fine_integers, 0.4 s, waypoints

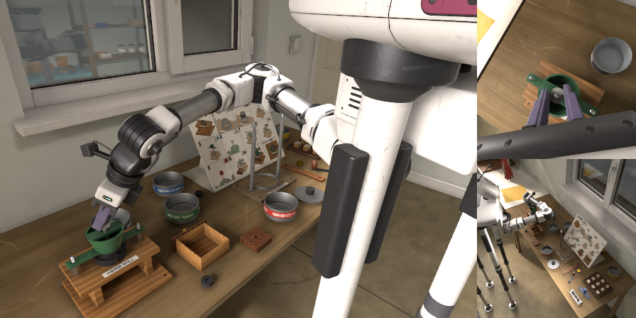R 493 451 176, 22 43 -87, 88 -47 0, 24. Base. Camera -105 416 590, 81 -38 -45, -42 -91 2
49334,45104,17593,-24111,-14475,-6201,2376,0,0,0

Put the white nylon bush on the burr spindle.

49329,45120,16270,-24109,-14474,-6199,0,-9,-5,1
